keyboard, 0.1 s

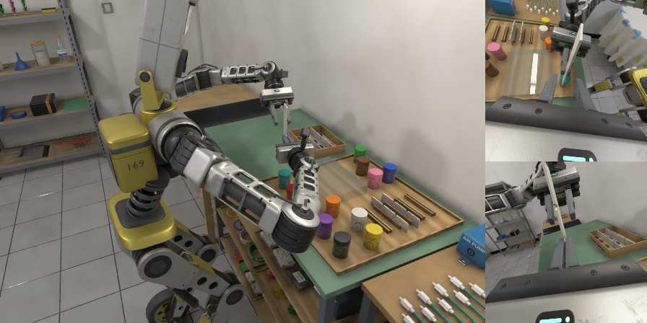R 122 527 1021, -16 0 99, 99 0 16, 2. L 113 486 1076, 13 58 -80, -99 0 -16, 34. Base. Camera 705, -2 51 86, 100 5 0

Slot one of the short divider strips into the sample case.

R> x2 L> d1 s7
